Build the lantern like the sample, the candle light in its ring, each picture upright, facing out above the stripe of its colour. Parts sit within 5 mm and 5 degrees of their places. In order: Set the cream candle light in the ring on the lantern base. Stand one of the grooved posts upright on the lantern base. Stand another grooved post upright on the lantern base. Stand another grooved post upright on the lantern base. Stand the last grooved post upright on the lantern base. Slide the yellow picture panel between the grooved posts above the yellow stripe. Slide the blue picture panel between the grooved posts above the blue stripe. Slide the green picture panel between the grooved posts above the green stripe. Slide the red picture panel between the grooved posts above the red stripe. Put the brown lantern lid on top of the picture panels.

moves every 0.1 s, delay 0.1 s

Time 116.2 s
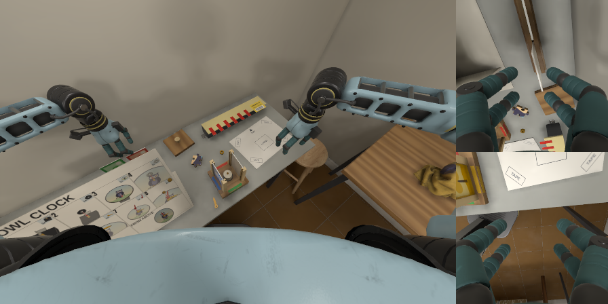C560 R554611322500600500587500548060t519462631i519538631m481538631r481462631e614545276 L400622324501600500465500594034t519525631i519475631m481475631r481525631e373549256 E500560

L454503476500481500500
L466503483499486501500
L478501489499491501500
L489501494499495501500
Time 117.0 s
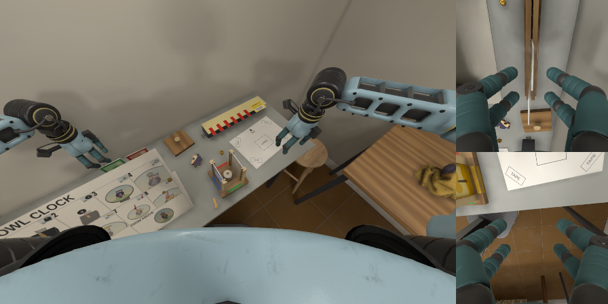C560 R554611323500600500587500548060t519462631i519538631m481538631r481462631e614545276 L382623316500600500443500582034t519525631i519475631m481475631r481525631e371550242 E500560

L501500499t500496500i500505500m500505500r500495500
L501504499
L500510499501501500500t500496500i500505500m500505500r500494500
L500519499t500496500i500505500m500505500r500494500
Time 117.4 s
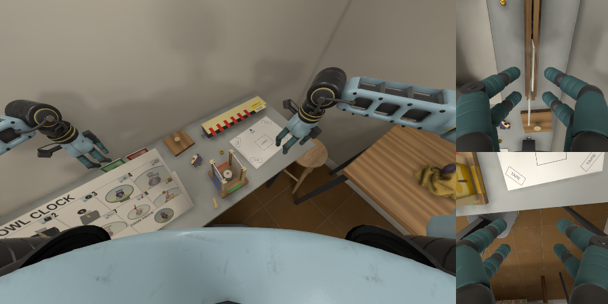C560 R554611323500600500587500548060t519462631i519538631m481538631r481462631e614545276 L382624316500600500443500582027t519522631i519479631m481479631r481521631e371550242 E500560

L500526499t500496500i500505500m500505500r500495500
L500528500t500496500i500505500m500505500r500495500
L501527500t500496500i500505500m500505500r500495500
L500521499t500496500i500505500m500505500r500495500
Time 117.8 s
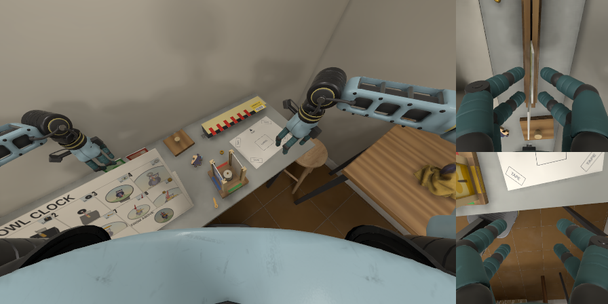C560 R554611323500600500587500548060t519462631i519538631m481538631r481462631e614545276 L382633316500600500444500583017t519517631i519484631m481484631r481515631e371551244 E500560

L501513499t500496500i500505500m500505500r500495500
L500506498t500496500i500505500m500505500r500495500
Lt500496500i500505500m500505500r500495500
L501500499t500496500i500505500m500505500r500494500
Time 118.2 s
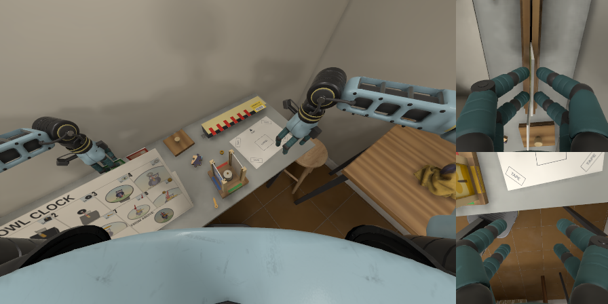C560 R554611322500600500587500548060t519462631i519538631m481538631r481462631e614545276 L382638316500600500444500583006t519512631i519490631m481490631r481510631e372551246 E500560

L501499499500501500500t500496500i500505500m500505500
Lt500496501i500501500m500500499r500499500
Lt500499500i500502499m500503499r500496498
Lt500495497i500511495m500511495r500488494
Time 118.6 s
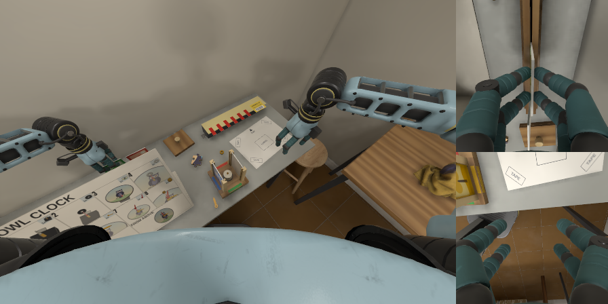C560 R554611323500600500587500548060t519462631i519538631m481538631r481462631e614545276 L382638316500600500444500583000t519508632i519492632m481491632r481508632e372551246 E500560

Lt500490494i500520490m500520490r500480490
Lt500487492i500524486m500524486r500476486
L502499499t500488493m500523487r500476486
Lt500488494i500522487
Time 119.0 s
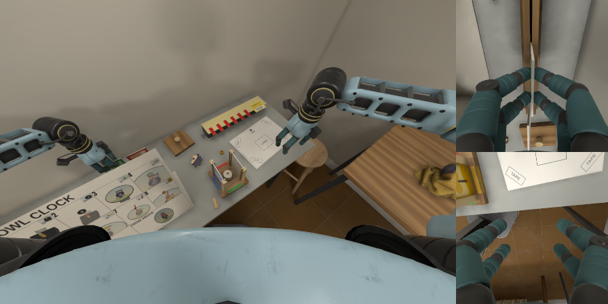C560 R554611322500600500587500548060t519462631i519538631m481538631r481462631e614545276 L382638316500600500444500583000t519507630i519494631m481494631r481507631e372551246 E500560

hold
hold
L501496499
L501492499
L501485499
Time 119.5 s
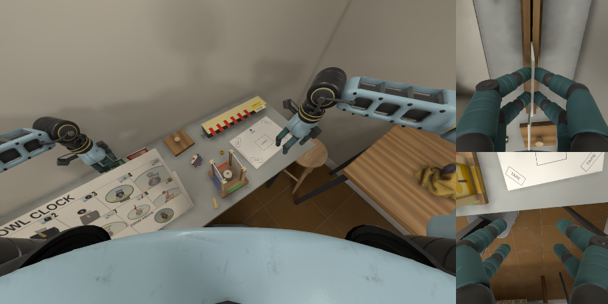C560 R554611322500600500587500548060t519462631i519538631m481538631r481462631e614545276 L383638316500600500444500583000t519507630i519494631m481494631r481507631e372551246 E500560

L501477499
L501466499
L501456499
L501446499
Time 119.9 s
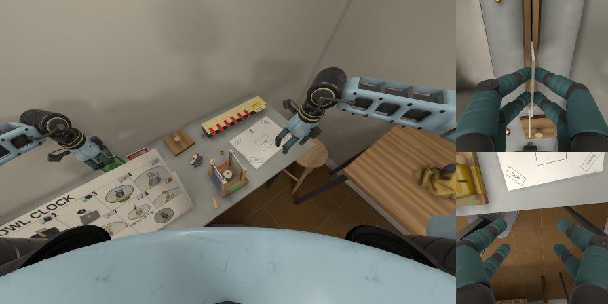C560 R554611322500600500587500548060t519462631i519538631m481538631r481462631e614545276 L383629316500600500444500583000t519507630i519494631m481494631r481507631e371550244 E500560

L502441498
L506439496
L512440493
L520444488
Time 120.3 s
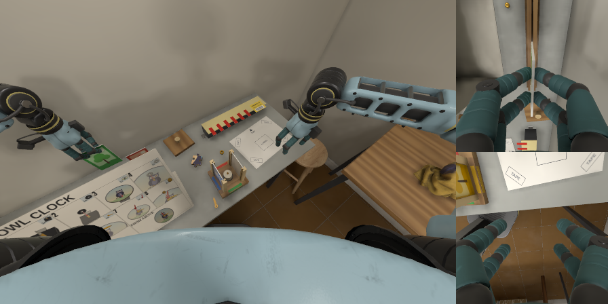C560 R554611323500600500587500548060t519462631i519538631m481538631r481462631e614545276 L384609315500600501444499583000t519507630i519494631m481494631r481507631e371549239 E500560

L528447484
L535450480
L538452478
L540453477500501500500
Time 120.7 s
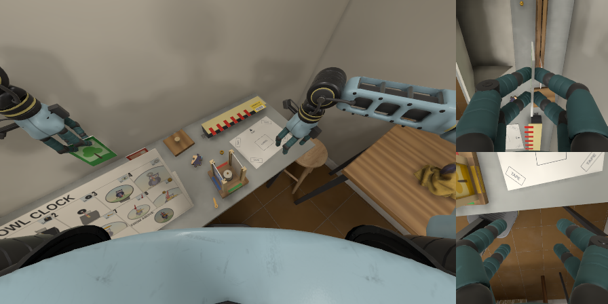C560 R554611323500600500587500548060t519462631i519538631m481538631r481462631e614545276 L393590310500600501444499583000t519507630i519494631m481494631r481507631e371548237 E500560

L541454477
L541454478
L542455478
L544462481
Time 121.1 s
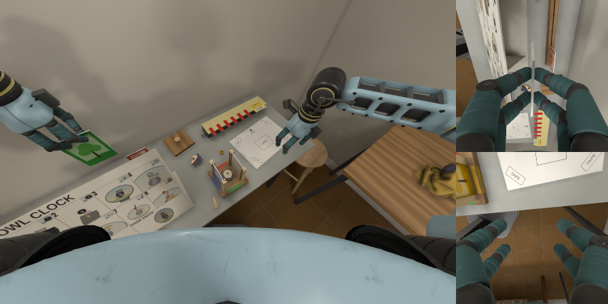C560 R554611323500600500587500548060t519462631i519538631m481538631r481462631e614545276 L407574302499600502445498583000t519507630i519494631m481494631r481507631e371547239 E500560

L547472484
L552486489499501499500
L556499494e508484537
L560510498e511482541
